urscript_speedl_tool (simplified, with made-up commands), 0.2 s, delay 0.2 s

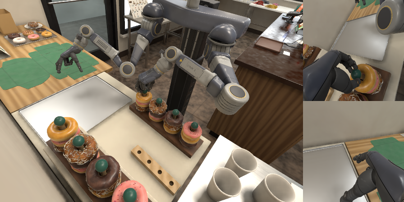R -415 538 781, 11 87 -49, -98 1 -20, 96, tips 15 -12 123, 24 106 124, 7 107 126, -10 41 66, -22 39 59. L 15 534 652, -1 100 0, 99 1 17, 22, tips 16 -29 124, 24 -66 125, 5 -65 125, -10 -43 56, -22 -42 51. Base. Camera 689, 6 68 73, 100 -9 0

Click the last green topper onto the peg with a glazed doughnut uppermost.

right: speedl(in_tool([0.000, 0.000, 0.000, 0.00, 0.00, 0.00]), a=5)
right: rq_move(0)
right: set_thumb([0.000, 0.000, 0.000])
right: set_index([0.000, 0.000, 0.000])
right: set_middle([0.000, 0.000, 0.000])
right: set_ring([0.000, 0.000, 0.000])
right: set_little([0.000, 0.000, 0.000])
left: speedl(in_tool([0.002, 0.003, -0.033, 0.00, 0.00, 0.00]), a=5)
left: rq_move(233)
left: set_thumb([-0.002, 0.017, 0.009])
left: set_index([0.000, -0.006, 0.003])
left: set_middle([-0.003, -0.007, 0.003])
left: set_ring([0.000, 0.000, 0.000])
left: set_little([0.000, 0.000, 0.000])
set_base([0.000, 0.000, 0.00])
